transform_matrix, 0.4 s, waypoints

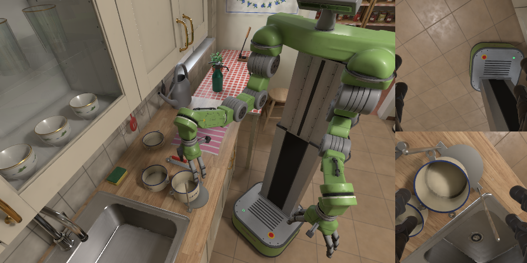R 581 -131 227, 0 0 -100, 19 98 0, 109, tips 19 -63 147, 18 62 147, -18 62 147, -18 -63 147. L 415 330 136, 0 0 -100, 0 -100 0, 126, tips 18 74 147, 18 -74 147, -18 -74 147, -18 74 147. Base. Camera 910 357 940, -45 -60 -66, -77 64 -5
right matrix: -0.981 0.194 0.000 0.581 0.194 0.981 0.002 -0.131 0.000 0.001 -1.000 0.227; gripper: 0.109; thumb: 0.019 -0.063 0.147; index: 0.018 0.062 0.147; middle: -0.018 0.062 0.147; ring: -0.018 -0.063 0.147
left matrix: 1.000 -0.001 -0.001 0.415 -0.001 -1.000 0.000 0.330 -0.001 0.000 -1.000 0.136; gripper: 0.126; thumb: 0.018 0.074 0.147; index: 0.018 -0.074 0.147; middle: -0.018 -0.074 0.147; ring: -0.018 0.074 0.147
base: 0.000 0.000 0.000

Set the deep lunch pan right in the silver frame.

right matrix: -0.981 0.194 0.000 0.581 0.194 0.981 0.001 -0.131 0.000 0.001 -1.000 0.238; gripper: 0.121; thumb: 0.019 -0.070 0.147; index: 0.018 0.070 0.147; middle: -0.018 0.070 0.147; ring: -0.018 -0.070 0.146
left matrix: 1.000 0.000 0.000 0.415 0.000 -1.000 0.000 0.330 0.000 0.000 -1.000 0.136
